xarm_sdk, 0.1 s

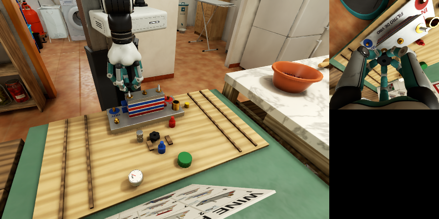R 428 -158 172, 0 0 -100, 97 -25 0, 31, tips 0 -23 146, 22 -8 146, 14 20 146, -14 19 146, -23 -8 146. Base. Camera 914 -370 481, -61 48 -63, 60 80 3
arm.set_servo_cartesian([427.6, -157.6, 172.3, -179.8, -0.1, 75.7])
arm.set_gripper_position(168)
arm.move_thumb(0.0, -23.1, 146.2)
arm.move_index(22.0, -7.6, 145.5)
arm.move_middle(14.1, 19.6, 145.7)
arm.move_ring(-14.0, 19.1, 146.0)
arm.move_little(-22.8, -7.8, 145.6)
base.move(0.0, 0.0, 0.0)

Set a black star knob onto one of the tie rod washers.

arm.set_servo_cartesian([427.2, -157.6, 166.5, -179.8, -0.1, 75.7])
arm.set_gripper_position(90)
arm.move_thumb(0.0, -7.7, 138.4)
arm.move_index(4.6, -1.6, 135.9)
arm.move_middle(3.0, 2.7, 135.7)
arm.move_ring(-1.2, 1.8, 134.6)
arm.move_little(-4.0, -3.2, 135.6)
